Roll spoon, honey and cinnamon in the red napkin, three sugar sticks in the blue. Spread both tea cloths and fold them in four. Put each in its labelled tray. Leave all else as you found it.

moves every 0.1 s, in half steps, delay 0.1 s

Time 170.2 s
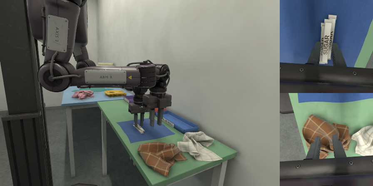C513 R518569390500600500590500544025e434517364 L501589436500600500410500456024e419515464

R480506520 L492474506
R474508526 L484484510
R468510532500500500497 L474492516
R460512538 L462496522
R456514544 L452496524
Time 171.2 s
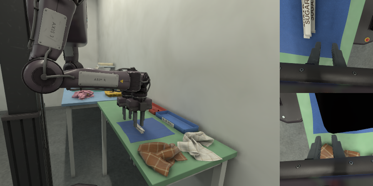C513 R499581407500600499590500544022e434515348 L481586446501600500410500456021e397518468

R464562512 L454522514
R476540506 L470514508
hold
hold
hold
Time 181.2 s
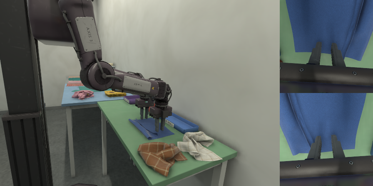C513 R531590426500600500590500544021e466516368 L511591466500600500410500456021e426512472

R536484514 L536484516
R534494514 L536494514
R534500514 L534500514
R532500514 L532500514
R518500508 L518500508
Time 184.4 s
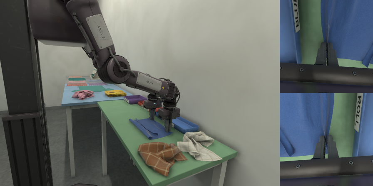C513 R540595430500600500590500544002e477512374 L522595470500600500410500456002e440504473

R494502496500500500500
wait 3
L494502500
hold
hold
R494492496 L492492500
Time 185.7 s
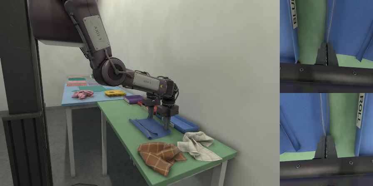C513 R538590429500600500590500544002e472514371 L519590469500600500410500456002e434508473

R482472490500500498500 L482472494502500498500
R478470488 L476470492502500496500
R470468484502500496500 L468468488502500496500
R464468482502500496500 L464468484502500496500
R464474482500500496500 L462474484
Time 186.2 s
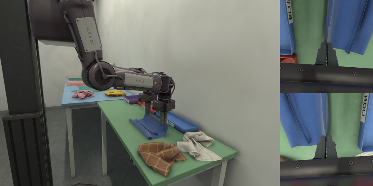C513 R531582426503600502590497544002e463517367 L512582466504600501410504456002e424513471

R464480482500500496500 L462480484502500498500
R464486482502500494500 L462486484504500496500
R462490482504500494500 L462492484504500494500
R460494480504500494500 L462494484504500492500
R462496480502500494500 L462494484504500494500
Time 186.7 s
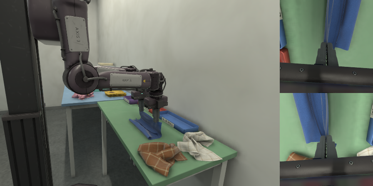C513 R521578421508600505589491544002e452518358 L502578461509600504411509456002e411517471

R462496480502500492500 L462496482504500494500
R464498482502500492500 L462500482504500492500
R468504482504500492500 L462504484504500492500
R468510484504500490500 L464510484504500490500
R468518484504500488500e504482432 L466518484504500490500
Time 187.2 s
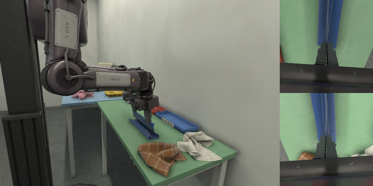C513 R512578416516598507588483543002e447516343 L492578456516598508412518457002e400516478

R470524484506500488500e512478434 L466524484506500490500e478486556
R472526486506500488500e524476436 L468526486506500488500
R474526486506500490500e532474442 L468526486506500488500
R474526488506500490500e532474450 L470524488504500488500
R474524488506500488500e532476458 L472524488504500490500
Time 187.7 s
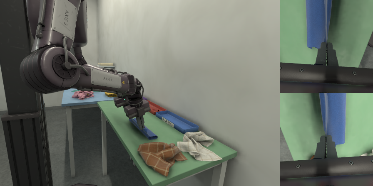C513 R504585413526596513586471542002e453509326 L484585452526596512414529458002e397511494

R474522486506500488500 L474524488506500490500
R476520488506500488500 L474522488506500488500
R476522488504500488500 L476522492506500488500
R478522488504500490500 L480522494504500490500
R488512492502500494500 L486512496502500494500
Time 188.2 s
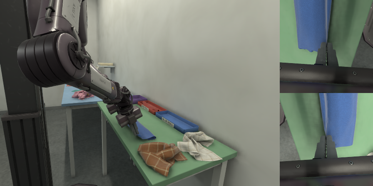C513 R498591409535592518582460540002e460504320 L478592449536592517418540460002e403506503

hold
hold
L498500502
R498500500
R494500498500500498500 L494500500502500500500
R490502494 L490502496502500498500
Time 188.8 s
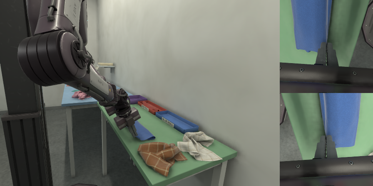C513 R497592409537591518582459540002e460504319 L477592449537591517418541460002e404506503

R490502492502500496500 L488502496502500496500
R488502494 L488502496
R488502494500500496500 L488502496502500498500
R490504494 L490504496502498498500
R494502496 L494502498
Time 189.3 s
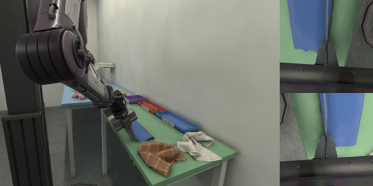C513 R494593408539590519581457540002e460503318 L474593447539590519419543460002e406505504

hold
hold
hold
R498498498502502500510 L496498500502500500510
R496498498502502500512 L496498500502500500512
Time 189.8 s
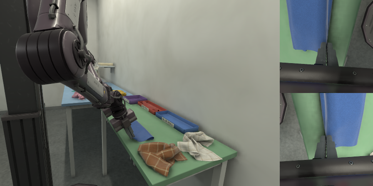C513 R494593407539590519581457539002e460503318 L474593447539590519419543460002e407505504

R496498498 L496496500500500498500
R494494498498500500511 L494496498500500500516
R490488496498498502500 L490490494498500504500
R486482494498498506504 L486482490496500506509
R484478494496500508500 L484478494496500506500
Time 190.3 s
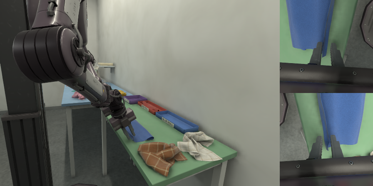C513 R492591406537591518582459540022e460502317 L472591446537591518418541460022e405505504

R488476496496502508508 L488476494496500508508
R496478502494500512500 L498478498494500512500
R508480506492500516507 L510480504492500516507
R520482512492500518500 L522482510492500518500
R528484516492500518507 L530484516492500518508
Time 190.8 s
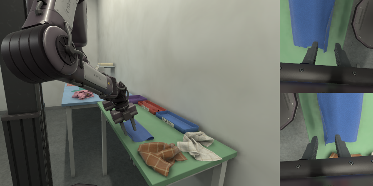C513 R493585407525596513586472542037e454504319 L473585446525596512414528458037e393510497

R532488514490500518500 L534486520492500516500
R532492514490500518504 L534490522492500516503
R532496518492500514500 L534496522494500516500
R532498518494500512503 L534498520494500514503
R534500518494500512500 L536500520494500512500
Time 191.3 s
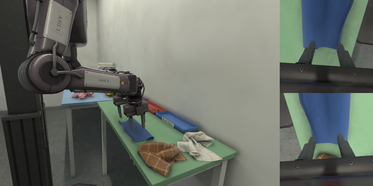C513 R503583412510599505589489543051e443515340 L483584452510599504411511457051e393517475

R534500518494500512503 L534500520496498510504
R534500520494500512500 L536500520496498510500
R532502520494500510500 L534502518494500510500
R520502512496500506500 L520500510496500506500
R506500502500500502500 L506498502500500502500
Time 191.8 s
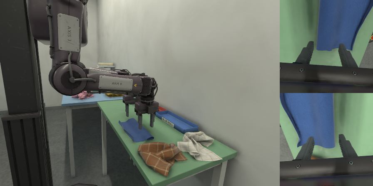C513 R511584417500600499590500544054e447518357 L492584457500600499410500456055e404518466

L498498498
hold
R498498500
hold
hold
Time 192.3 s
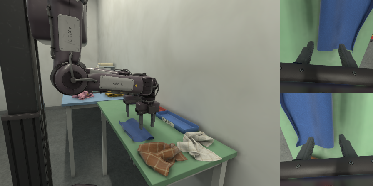C513 R511584417500600500590500544054e447518357 L492584456500600500410500456055e405518466

L500500500
hold
L498498500
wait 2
R498512500 L500512500
R498526500 L500526500
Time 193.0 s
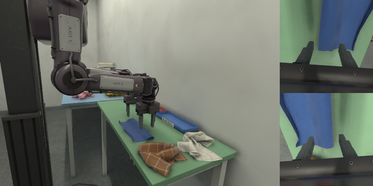C513 R511585417500600500590500544054e448518357 L492585457500600500410500456055e405518467

R498528500 L498528500
R498524500 L498524500
R498520498 L498520500
R498518498 L498518500
R498514500 L498516500
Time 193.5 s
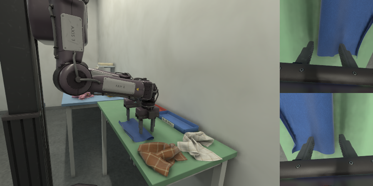C513 R511592417500600500590500544054e451518355 L492592457500600500410500456055e407517469

R498512500 L498514500
R498510500 L498512500
R498510500 L500508500
L498504500
hold
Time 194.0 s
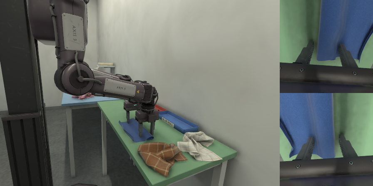C513 R511595417500600500590500544054e452518354 L492595457500600500410500456055e408517470

hold
hold
R498498500500500500493 L498500498500500500492
R496498498500500500486 L496500498500500500485
hold
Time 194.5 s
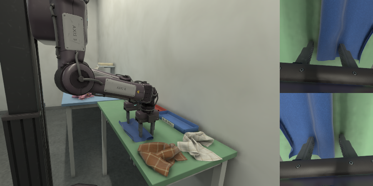C513 R511595417500600500590500544054e452518354 L492595457500600500410500456055e407517470

R496500498500500500479 L496500500500500500479
L496500498
R498498500500500500490 L496500498500500498490
R498498500
R496500500500500498490 L496500500500500500492
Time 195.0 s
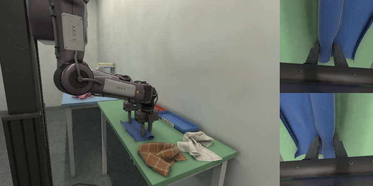C513 R511595416499600500590500544029e451518354 L491595456500600500410500456028e407517470

R496500498
R496498498500500500495 L496500500500500500493
L496500498
R496500498500500500495 L496500500500500500495
L496500500
